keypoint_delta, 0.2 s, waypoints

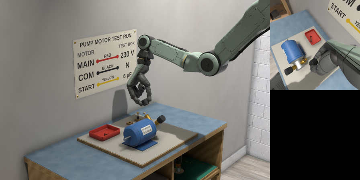R 45 587 1683, 44 81 -38, -86 50 10, 11, tips 19 36 148, 20 79 150, 8 54 76, -13 51 67. Base. Camera 751, 0 30 95, 100 0 0

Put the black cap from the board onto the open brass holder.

R479504500501495495520485489t501509498i501491498m500500500r500499500 B500500500
